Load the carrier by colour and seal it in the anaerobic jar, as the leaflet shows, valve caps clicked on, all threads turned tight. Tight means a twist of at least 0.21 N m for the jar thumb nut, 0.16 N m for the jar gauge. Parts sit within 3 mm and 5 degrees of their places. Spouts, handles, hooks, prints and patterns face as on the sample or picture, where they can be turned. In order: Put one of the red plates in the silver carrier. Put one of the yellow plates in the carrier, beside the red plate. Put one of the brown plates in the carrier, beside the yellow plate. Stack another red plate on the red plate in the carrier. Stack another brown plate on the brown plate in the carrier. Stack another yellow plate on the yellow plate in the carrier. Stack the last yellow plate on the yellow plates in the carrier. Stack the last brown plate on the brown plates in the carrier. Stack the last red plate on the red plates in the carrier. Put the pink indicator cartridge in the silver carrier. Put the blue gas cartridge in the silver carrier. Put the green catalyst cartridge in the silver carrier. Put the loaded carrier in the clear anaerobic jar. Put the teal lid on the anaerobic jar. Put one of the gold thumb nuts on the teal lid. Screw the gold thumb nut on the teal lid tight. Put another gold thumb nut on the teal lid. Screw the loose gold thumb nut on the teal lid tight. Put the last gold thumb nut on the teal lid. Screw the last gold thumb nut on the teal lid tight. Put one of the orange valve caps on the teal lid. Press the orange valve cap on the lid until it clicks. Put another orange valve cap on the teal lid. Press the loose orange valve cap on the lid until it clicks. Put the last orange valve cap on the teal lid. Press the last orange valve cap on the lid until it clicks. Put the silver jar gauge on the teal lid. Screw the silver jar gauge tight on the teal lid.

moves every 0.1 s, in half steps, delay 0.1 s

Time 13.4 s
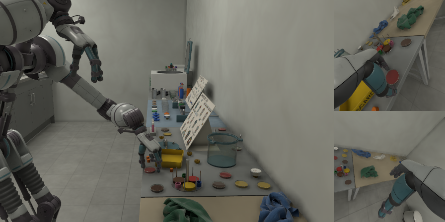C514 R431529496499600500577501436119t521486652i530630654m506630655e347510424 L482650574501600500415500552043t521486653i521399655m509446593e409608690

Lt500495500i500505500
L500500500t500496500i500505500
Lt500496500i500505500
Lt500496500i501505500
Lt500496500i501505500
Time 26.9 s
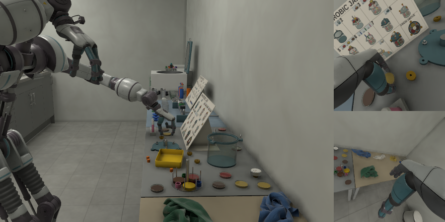C514 R431529496499600500577501436119t521486652i530630654m506630655e347510424 L500649707500600500400500506029t522477653i522410655m509446586e373561752

L502498500
L502484494m500500496
L503470482
L506458455m500499497
L510454429500498500500
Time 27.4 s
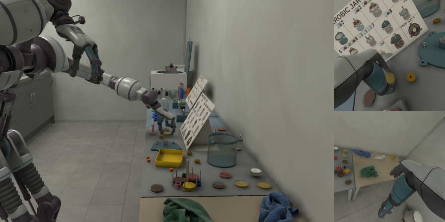C514 R431529497499600500577501436119t521486652i530630654m506630655e347510424 L500646706501600500400501506029t522477653i522410655m509446581e373561752

L514454405500496500500
L517458392500496502500
L519468384500496502500
L519474384502496500500m500499499
L516480382502496500500e556556443
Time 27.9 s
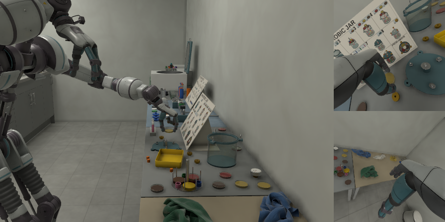C514 R431529496499600500577501436119t521486652i530630654m506630655e347510424 L504635679500600500400500503029t522477653i522410655m509445579e384574742

L516480382500496500500e559552439
L518480380500496500500e563550433
L518484380500496500500e562550427
L518480382500494500500e564546423
L516480382e564540419
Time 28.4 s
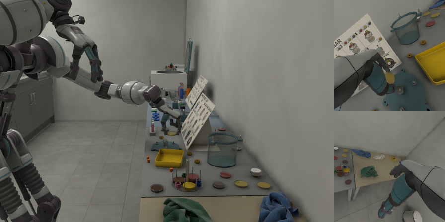C514 R431529496499600500577501436119t521486652i530630654m506630655e347509424 L508631652500600500400500499030t522477653i522410655m509444579e396584729

L516482382500496500500e563536415
L518478382500496498500e561528411
L516482382500496500500e561526407
L516482382502496500500e558520403
L516482382502496500500e556516399
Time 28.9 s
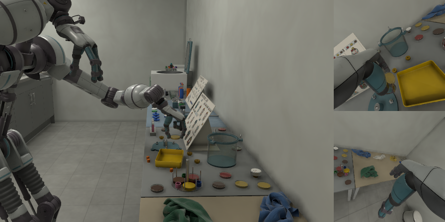C514 R431529497499600500577501436119t521486652i530630654m506630655e347510424 L513625618500600500400500495030t522477653i522410655m509444579e415594701

L518478382500496498500e554508399
L516482382500494500500e550506398
L516482382e548502396
L516480382500496498500e544496394
L516482382500496498500e540490394
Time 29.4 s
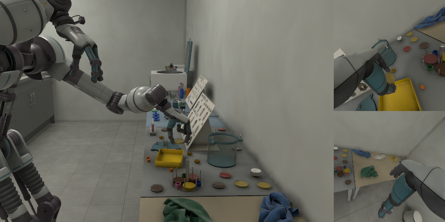C514 R431529496499600500577501436119t521486652i530630654m506630655e347509424 L517621591500600500400500491030t522477653i522410655m509444579e426595680

L516480382500496500500e537486391
L516480382500496500500e533482389
L516482382500496498500e529478389
L518480382500496498500e525472390
L516484382500496498500e519470386
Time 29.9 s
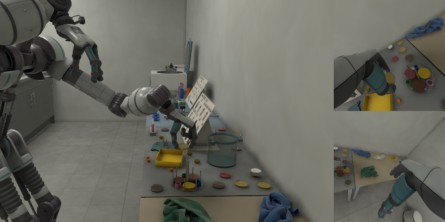C514 R431529496499600500577501436119t521486652i530630654m506630655e347509424 L522616558500600500401500486030t522477653i522410655m509444579e437589645

L517490384500494498500e513470387
L517508386e505472389
L514532397500496498500e496480400
L510560431e486498433
L505578467e481518467
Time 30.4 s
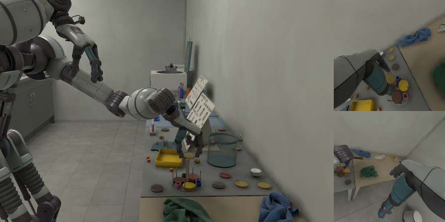C514 R431529496499600500577501436119t521486652i530630654m506630655e347509424 L526618529500600501402500483030t522477653i522410655m509444579e437583618

L503574494e483524491
L500554500
L502524502
hold
hold
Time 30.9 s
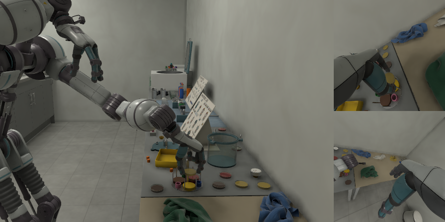C514 R431529497499600500577501436119t521486652i530630654m506630655e347509424 L527631527500600501402501482030t522477653i522410655m509444579e435586617

hold
hold
hold
hold
hold
L498506506500498500500
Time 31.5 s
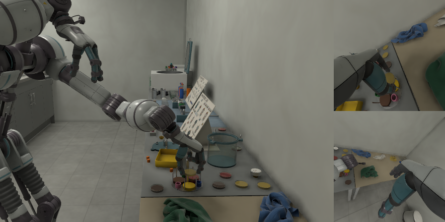C514 R431529496499600500577501436119t521486652i530630654m506630655e347509424 L527631527501600500402501482030t522477653i522410655m509444579e435587617

L499512514500496500500t500492499i501509498
L499518518500496500500t500493499i501508498
L501522516500496500500i501507499
L501532508
L500540502t500494499
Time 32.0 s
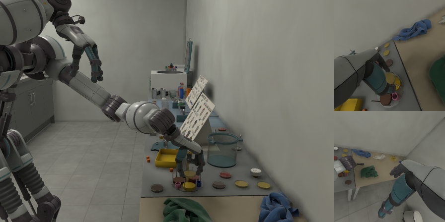C514 R431529497499600500577501436119t521486652i530630654m506630655e347509424 L527637530501600500402501479030t522477653i522409655m509444579e433589619

L500544498i500506499
L500540498m500500501
L500532498
L500522500
L500510500
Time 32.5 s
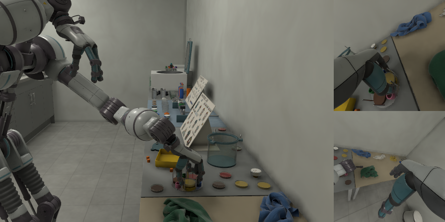C514 R431529496499600500577501436119t521486652i530630654m506630655e347509424 L527646530500600501402501479031t522478653i522409655m509444579e431592617

hold
hold
hold
Lt500496500i500504500m500500501
Lt500499500i500501500m500500501
Lt500501500i500499500m500500499
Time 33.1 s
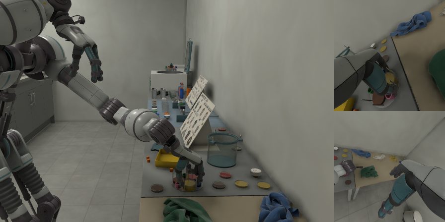C514 R431529496499600500577501436119t521486652i530630654m506630655e347509424 L527646530501600501402501479031t522478653i522409655m509444580e431592617

Lm500500499
Lt500501500i500499500
Lt500501500
Lt500503500i500497500
Lt500505500i500494500m500501504
Lt500504500m500500507
Lt500501500m500500507
Lm500500507
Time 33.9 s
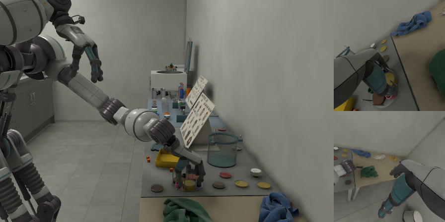C514 R431529496499600500577501436119t521486652i530630654m506630655e347509424 L527646530501600501402501479040t521483653i522402655m509445584e431592617

Lm500501506
Lm500501505
hold
Lm500500502
L500498500
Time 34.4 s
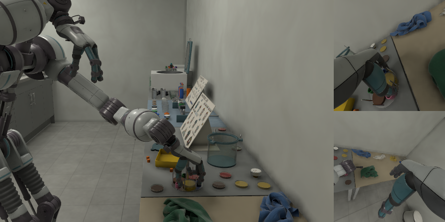C514 R431529496499600500577501436119t521486652i530630654m506630655e347509424 L527646530501600501402501479039t521483653i522402655m509446592e431592617

L500484500
L500464500e513486509
L500438504
L497420514
L495412537500504502500
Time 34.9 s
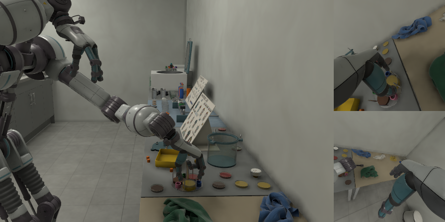C514 R431529496499600500577501436119t521486652i530630654m506630655e347509424 L527635531501600500402501479039t521483653i522402655m509446593e434589620

L491414559500506502500i500499500
L487436587500508502500e512502595
L485462606500510502500e503512614
L484488620500510502500e492520623
L482502622500512502500t500501500e482524622
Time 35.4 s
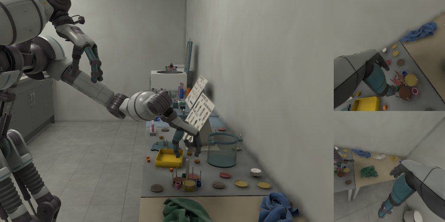C514 R431529496499600500577501436119t521486652i530630654m506630655e346509424 L524621550501600500401501486039t521483653i522401655m509446593e436590638

L482508622500512502500e476522622
L482510622500512502500e472516621
L482510622500510502500e468510619
L482510622500510502500i500499500e461504618
L482508620500512502500e457500616
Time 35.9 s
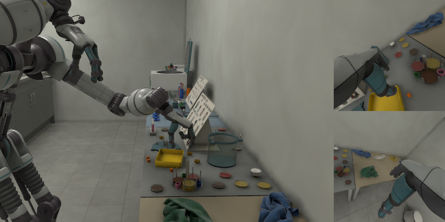C514 R431529496499600500577501436119t521486652i530630654m506630655e347510424 L519622581501600500400501496040t521483653i522401655m509446593e430595669

L480510620500512502500e455494614
L482510620500510502500e451490610
L482508620500510502500t500501500e447484609
L482508620500512500500e445478607
L480508620500512500500e442474605
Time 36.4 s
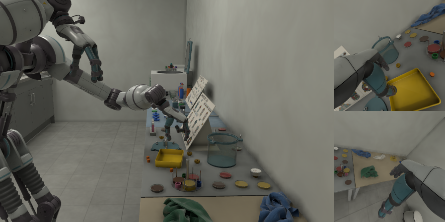C514 R431529496499600500577501436119t521486652i530630654m506630655e346509424 L513624614501600500400501507041t522484653i522400655m509446593e415592704

L482508620500510502500e440468599
L482506620500510502500i500499500
L482508620500512502500
L480512620500512502500
L484508620498510500500
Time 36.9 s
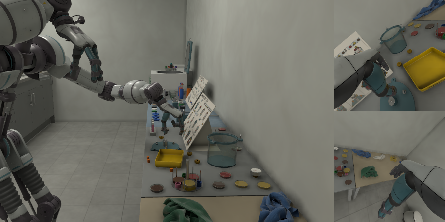C514 R431529496499600500577501436119t521486652i530630654m506630655e346509424 L508626645500600501402500517041t522484653i522400655m509446593e399582728

L482508620498510500500t500501500
L482508620500512500500e440434573
L482508620500512500500e441428567
L482508620500510500500
L482506618500510500500i500499500
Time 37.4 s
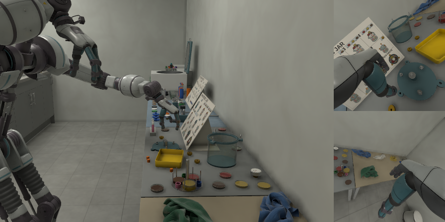C514 R431529496499600500577501436119t521486652i530630654m506630655e346509424 L504628676501600500404501527042t522485653i522399655m509446593e383566746

L480510620500510502500
L480510620498512502500
L482508620498512500500
L482510618500510500500t500501500
L481520616500510500500
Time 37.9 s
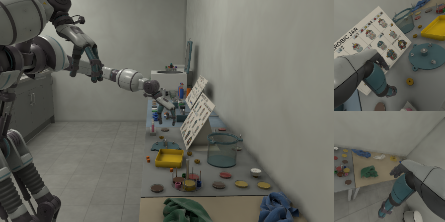C514 R431529497499600500577501436119t521486652i530630654m506630655e346509424 L499630707501600500407501537043t522485653i522399655m509446593e371549756

L481532612500510502500
L484548598500510502500
L488556579500508500500
L492552553
L495536533502502500500
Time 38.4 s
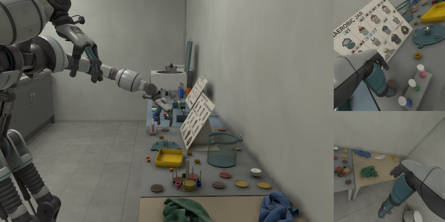C514 R431529497499600500577501436119t521486652i530630654m506630655e346509424 L495641729501600499410501543043t522486653i522399655m509446593e368548757

L497516514
L498506504
hold
hold
hold
hold
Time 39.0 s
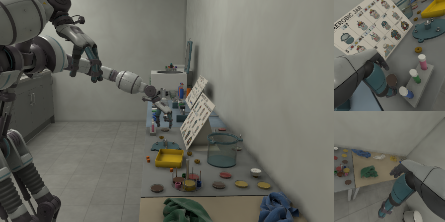C514 R431529497499600500577501436119t521486652i530630654m506630655e347509424 L495644731501600500410500544043t522486653i522399655m509446593e368549757

hold
L500514500
L502526498
L500532498
L502522500e506506498
L500512502e504500500
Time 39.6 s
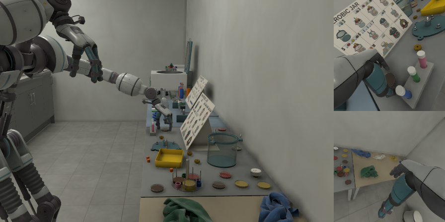C514 R431529497499600500577501436119t521486652i530630654m506630655e347509424 L495649731500600500410500544043t522486653i522399655m509446593e369552756

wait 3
L500502500
L500504500
hold
Li500499500
hold
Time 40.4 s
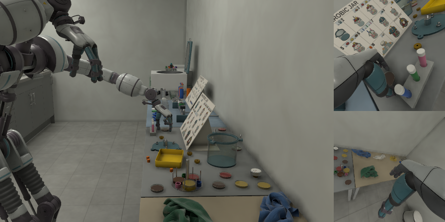C514 R431529496499600500577501436119t521486652i530630654m506630655e347510424 L495649731500600500410500544044t521486653i522398655m509446593e369552756

Lt499500500
hold
L500500500
L500498500t500498500i500501500
Lt500495500i500505500
hold
Lt500495500i500505500
Lt500496500i500505500
Lt500496500i500505500
Lt500497500i500505500
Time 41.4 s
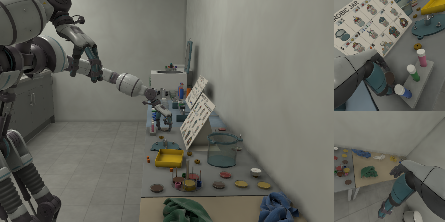C514 R431529496499600500577501436119t521486652i530630654m506630655e347510424 L495649731501600500410500544034t521479653i522405655m509446593e369552756

Lt500496500i500505500
Lt500499500i500503500
Lt501494499i501506499m500500497
Lt501490498i501510498m500501496
hold
Lt500489499i501511499m500500496
Lm500500496
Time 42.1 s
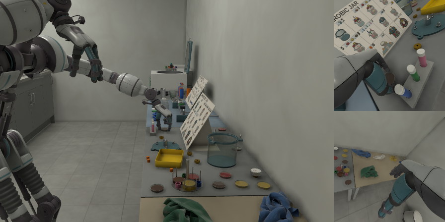C514 R431529496499600500577501436119t521486652i530630654m506630655e347510424 L495649731501600500410500544029t522477653i522409654m509446589e369552756

Lm500500496
Lm500500496
hold
L500498500m500500496
L502486494500502500500
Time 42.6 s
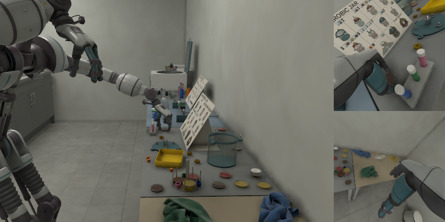C514 R431529496499600500577501436119t521486652i530630654m506630655e347510424 L495649731501600500410500544030t521477653i522409655m509446583e369552756

L503470486500504500500m500499497
L503456462500510500500
L505452435500514500500
L507450413500518500500m500499499
L510448401498522500500
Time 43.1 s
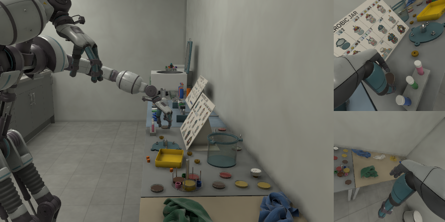C514 R431529497499600500577501436119t521486652i530630654m506630655e347510424 L496640722501600501414500550030t521477653i522409655m509445580e370550756

L509458395498524502500
L509470391500526500500
L511482387500526500500
L511490387500526500500e542544471
L511496385500526500500
